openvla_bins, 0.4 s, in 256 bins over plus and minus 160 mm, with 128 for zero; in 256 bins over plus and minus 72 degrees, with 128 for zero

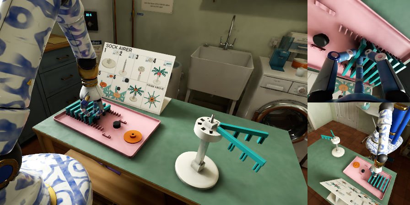R -264 53 770, -7 85 52, -88 -30 36, 5, tips 0 -14 146, 6 6 144, -6 6 143. Camera 514, 8 -85 -53

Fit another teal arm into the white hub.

129 118 122 128 128 128 11 128 128 128 129 127 129 127 126 129
